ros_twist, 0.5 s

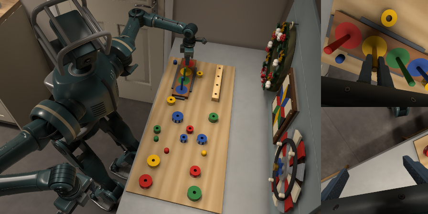R 291 -390 240, 0 0 -100, 0 100 0, 110. L 250 553 108, 0 0 -100, 46 -89 0, 11. Base. Camera 660 -532 1121, -30 56 -78, 88 48 0

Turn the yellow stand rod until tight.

right_twist: {linear: {x: 0.000, y: 0.000, z: 0.000}, angular: {x: 0.00, y: 0.00, z: 0.00}}
right_gripper: {position: 0.110}
left_twist: {linear: {x: -0.001, y: 0.000, z: 0.000}, angular: {x: 0.00, y: 0.00, z: -0.04}}
left_gripper: {position: 0.026}
cmd_vel: {linear: {x: 0.000, y: 0.000}, angular: {z: 0.000}}
